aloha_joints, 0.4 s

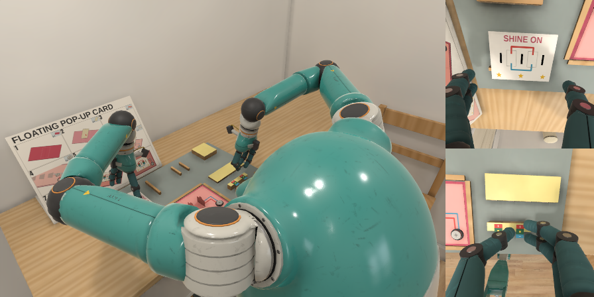R joints 84 72 -74 135 -104 81 -12, 374 -192 928, 21 -1 -98, 9 -100 3, 12, tips 0 -16 146, 12 14 146, -12 14 147. L joints 86 40 -63 76 -105 101 -128, 552 156 924, 1 17 -98, -100 0 -1, 126, tips 0 74 146, 12 -73 147, -12 -73 146. Torso joints 472. Base. Camera -159 411 1528, 60 -58 -55, -71 -70 -3
[1.499, 0.690, -1.104, 1.323, -1.836, 1.754, -2.234, 1.00, 0.000, 0.074, 0.146, 0.012, -0.073, 0.147, -0.012, -0.073, 0.146, 1.473, 1.255, -1.294, 2.357, -1.821, 1.410, -0.206, 0.10, 0.000, -0.016, 0.146, 0.012, 0.014, 0.146, -0.012, 0.014, 0.147, 0.472, 0.000, 0.000, 0.000]

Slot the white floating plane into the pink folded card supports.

[1.471, 0.693, -1.123, 1.324, -1.859, 1.722, -2.239, 1.00, 0.000, 0.075, 0.146, 0.012, -0.073, 0.147, -0.012, -0.073, 0.147, 1.474, 1.254, -1.293, 2.358, -1.820, 1.411, -0.205, 0.10, 0.000, -0.016, 0.146, 0.012, 0.014, 0.146, -0.012, 0.014, 0.147, 0.472, 0.000, 0.000, 0.000]
